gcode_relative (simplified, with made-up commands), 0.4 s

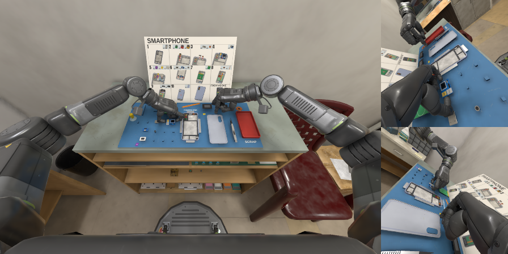R 505 -119 66, 9 33 -94, 24 91 34, 0, tips 21 45 80, 17 48 125, 6 44 75, -10 40 66, -23 39 60. L 489 91 11, 0 -2 -100, -7 100 -2, 30, tips 16 -16 107, 16 -78 108, 6 -44 72, -10 -40 63, -21 -39 57. Base. Head 0 50. Camera 90 -1 495, 61 0 -79, 0 -100 0

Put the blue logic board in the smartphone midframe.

T2 G91 G1 X0.0 Y-0.2 Z4.8 A0.0 B0.0 C0.0 S30.6
T2 M100 (thumb) 0.0 1.0 -0.1
T2 M100 (ring) 0.3 -0.3 1.8
T2 M100 (little) -0.6 -0.3 1.7
